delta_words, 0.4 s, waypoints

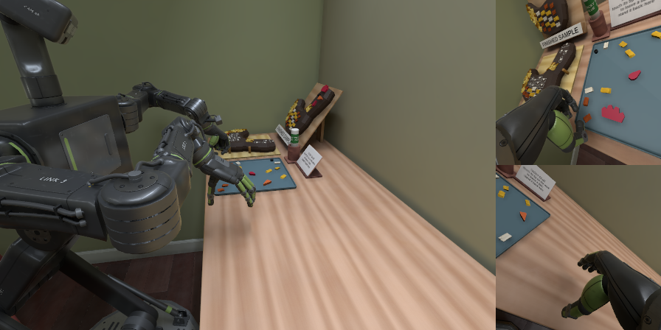R -62 374 607, -1 100 0, 100 1 7, 88, tips 15 -5 124, 21 98 125, 4 98 126, -12 99 122, -28 99 105. L -135 406 1002, -9 99 -9, -66 -13 -74, 9, tips 18 -30 106, 18 -64 108, 6 -44 74, -10 -40 66, -21 -39 60. Base. Camera 461, -2 41 91, 100 4 0

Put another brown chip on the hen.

R right 0t500500500i500500500m500501499r500500500l500501500 L left 2 down 52 away 4 ccw 4 open 1t500500500i500500500m500500500r500500499l500500500 B500500500
